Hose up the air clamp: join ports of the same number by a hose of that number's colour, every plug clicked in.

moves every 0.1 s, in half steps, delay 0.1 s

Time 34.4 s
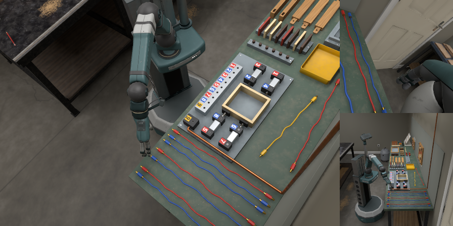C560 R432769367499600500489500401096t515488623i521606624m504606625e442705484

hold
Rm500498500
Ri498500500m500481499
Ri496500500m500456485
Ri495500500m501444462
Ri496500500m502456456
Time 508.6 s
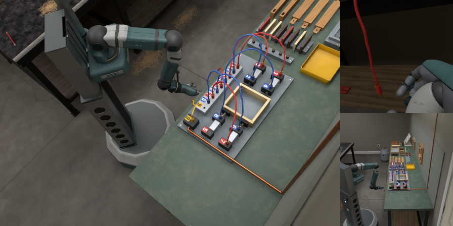C560 R482870492552566554568507427015t517526606i517568608m506543574e460751483

R499546496500500498500
R501524496
R500506498500500500500
hold
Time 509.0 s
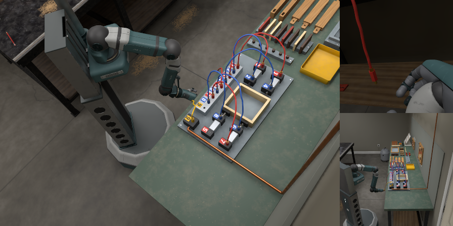C560 R482881492554565554568506426015t517526606i517568608m506543574e456762483

hold
R500500498
hold
R511502498
R532504493498500498500
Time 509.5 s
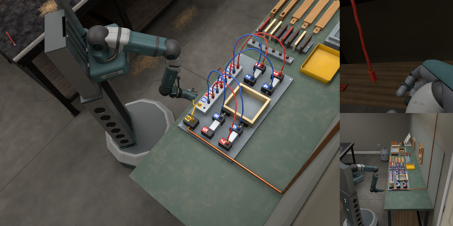C560 R482881492553565554567506426015t517526606i517568608m506543574e456762483

R555506489496500497500
R570510484496500497500
R578510485496500497500
R575508491496500497500
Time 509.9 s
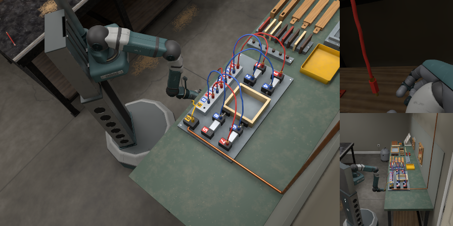C560 R495883489555565552567503426015t517526606i517568608m506543574e456762481

R563504499496498497500
R547502510498496500500
R533500518498494500500
R525498521
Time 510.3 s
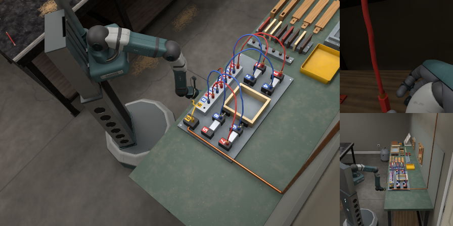C560 R509884491554565553569500428015t517526606i517568608m506543574e456763483

R516498515500496500500
R509500508
R502500502
hold
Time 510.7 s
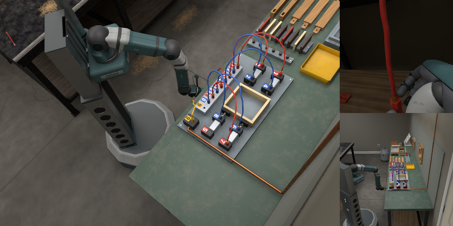C560 R511883493553566553571500429015t517526606i517568608m506543574e456763484

hold
Rt501504500i501495500
R500500502502500500500
Rt501504500i501495500
Rt500503500i500495500
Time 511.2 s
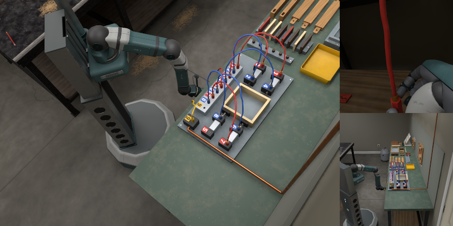C560 R511883493553565554570501429010t518529607i518564608m506543574e456763484

Ri500495500
Rt499498500i500495500
Rt500496500i501495500
Ri501495500
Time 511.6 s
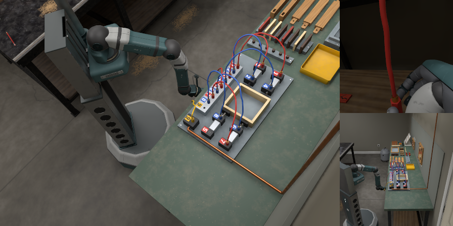C560 R511883493553565554570501429006t517529607i518558608m506543574e456763484

Ri501495500
Ri500495500
Rt500503499i500499499
Rt500506498i500498497m500500498
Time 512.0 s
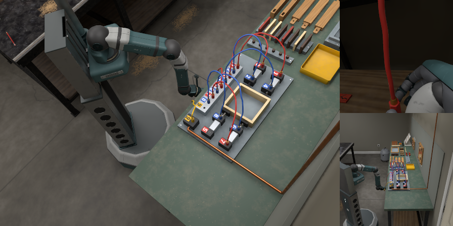C560 R511883493553565554570501429007t518527607i519554609m506543574e456763484

Rt500509497i501495496m500500497
Rt501514494i503488492
R500496500t502519489i505480485m500500497
R495478505500498502500t502519488i505479484m500500497
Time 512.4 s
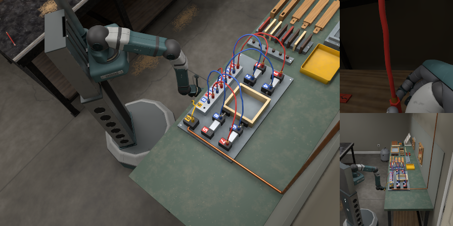C560 R511883493553565554570501429003t518532607i518556609m506543571e456763484

R490454510497496504500t502522486i506476482m500500497
R483428515497494506500m500500497
R478410519497494508500m500500497
R478402522496492509500
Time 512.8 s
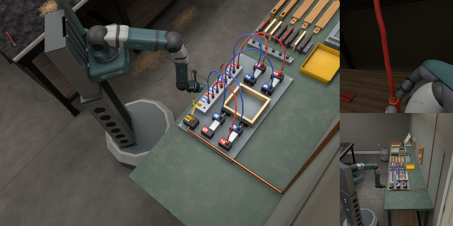C560 R507869496549568554573502432003t519532608i518555609m507543567e461746486

R477398524496492509500m500500497
R477398524497492508500
R478396522495492507500
R479396517495492507500m500501498
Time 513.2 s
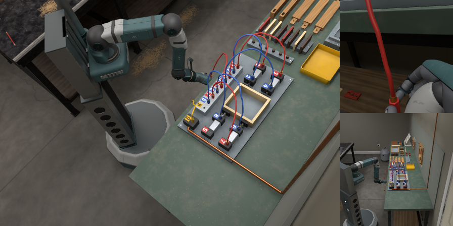C560 R502846500541573554577504436003t520532608i518556609m507543564e462721489

R480396509495494505500
R484396499493496503500
R485396491493496503500
R487396483493498503500
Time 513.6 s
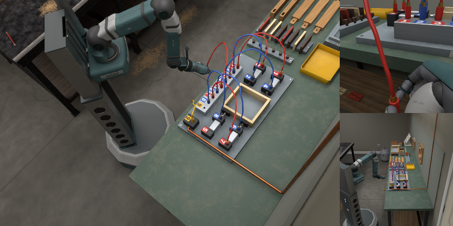C560 R498824500537577552579504438003t520532608i518556609m507544563e455696488

R488398476494500501500
R491398472492500501500
R491398472492500501500t500522484m500501500
R491398472494500501500
